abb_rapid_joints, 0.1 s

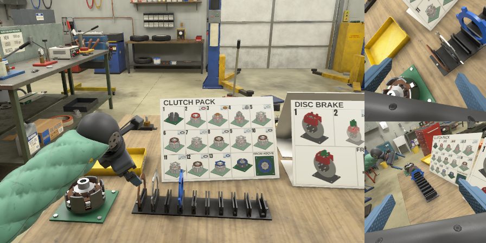R joints 61 57 -34 121 -76 47 -2, 702 -168 1122, 39 89 -22, 90 -42 -14, 110. L joints 69 80 -54 112 -103 65 -30, 771 529 974, 67 -13 -73, -68 -51 -53, 110. Torso joints 468. Base. Camera 61 390 1359, 94 -2 -35, -2 -100 -1
T_ROB_R: MoveAbsJ [60.9,56.9,-34.3,121.4,-76.1,47.4,-2.4], vmax, fine, tool0;
T_ROB_R: g_MoveTo 110.0;
T_ROB_L: MoveAbsJ [69.2,80.0,-54.0,111.8,-102.6,64.8,-29.7], vmax, fine, tool0;
T_ROB_L: g_MoveTo 110.0;
Set_torso [468.0];
Set_base [0.0,0.0,0.0];

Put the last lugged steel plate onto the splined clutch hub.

T_ROB_L: MoveAbsJ [71.5,76.2,-54.7,113.6,-106.5,73.8,-32.6], vmax, fine, tool0;
Set_base [-0.2,-0.2,0.0];
